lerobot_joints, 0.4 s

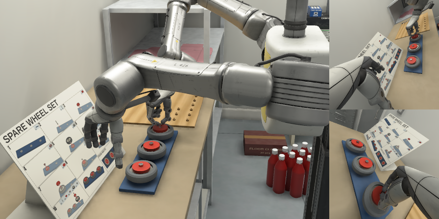R joints 112 47 -113 125 -131 40 -91, 489 -40 71, 0 0 -100, 81 59 0, 0, tips 18 39 123, 19 62 125, 7 47 80, -11 44 71. L joints 63 111 -58 121 123 -51 -23, 501 443 231, 0 0 -100, -71 70 0, 104, tips 9 10 133, 25 -112 135, 6 -113 135, -11 -113 131. Torso joints 657. Base. Camera 186 1227 708, 20 -89 -41, -98 -20 -4
{"right_j1.pos": 111.5, "right_j2.pos": 46.9, "right_j3.pos": -113.3, "right_j4.pos": 124.9, "right_j5.pos": -130.6, "right_j6.pos": 39.8, "right_j7.pos": -90.5, "right_grip.pos": 0, "right_thumb_x.pos": 17.7, "right_thumb_y.pos": 39.4, "right_thumb_z.pos": 123.3, "right_index_x.pos": 19.1, "right_index_y.pos": 61.7, "right_index_z.pos": 125.1, "right_middle_x.pos": 7.1, "right_middle_y.pos": 46.9, "right_middle_z.pos": 80.0, "right_ring_x.pos": -10.6, "right_ring_y.pos": 43.5, "right_ring_z.pos": 71.1, "left_j1.pos": 63.3, "left_j2.pos": 111.4, "left_j3.pos": -57.7, "left_j4.pos": 120.8, "left_j5.pos": 123.2, "left_j6.pos": -50.6, "left_j7.pos": -22.7, "left_grip.pos": 100, "left_thumb_x.pos": 8.8, "left_thumb_y.pos": 10.0, "left_thumb_z.pos": 133.1, "left_index_x.pos": 24.9, "left_index_y.pos": -112.5, "left_index_z.pos": 134.8, "left_middle_x.pos": 6.5, "left_middle_y.pos": -112.6, "left_middle_z.pos": 135.3, "left_ring_x.pos": -11.3, "left_ring_y.pos": -113.2, "left_ring_z.pos": 131.3, "t1.pos": 656.9, "forward.pos": 0.0, "left.pos": 0.0, "turn_left.pos": 0.0}

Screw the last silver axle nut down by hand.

{"right_j1.pos": 107.4, "right_j2.pos": 36.1, "right_j3.pos": -103.9, "right_j4.pos": 122.1, "right_j5.pos": -119.1, "right_j6.pos": 75.8, "right_j7.pos": -54.5, "right_grip.pos": 0, "right_thumb_x.pos": 18.8, "right_thumb_y.pos": 45.7, "right_thumb_z.pos": 120.5, "right_index_x.pos": 20.1, "right_index_y.pos": 57.1, "right_index_z.pos": 121.0, "right_middle_x.pos": 7.1, "right_middle_y.pos": 46.9, "right_middle_z.pos": 76.0, "right_ring_x.pos": -10.6, "right_ring_y.pos": 43.6, "right_ring_z.pos": 66.9, "left_j1.pos": 63.2, "left_j2.pos": 111.4, "left_j3.pos": -57.8, "left_j4.pos": 120.8, "left_j5.pos": 123.2, "left_j6.pos": -50.5, "left_j7.pos": -22.8, "left_grip.pos": 100, "left_thumb_x.pos": 8.8, "left_thumb_y.pos": 10.0, "left_thumb_z.pos": 133.1, "left_index_x.pos": 24.9, "left_index_y.pos": -112.5, "left_index_z.pos": 134.8, "left_middle_x.pos": 6.5, "left_middle_y.pos": -112.6, "left_middle_z.pos": 135.3, "left_ring_x.pos": -11.3, "left_ring_y.pos": -113.2, "left_ring_z.pos": 131.3, "t1.pos": 657.4, "forward.pos": 0.0, "left.pos": -0.2, "turn_left.pos": 0.0}
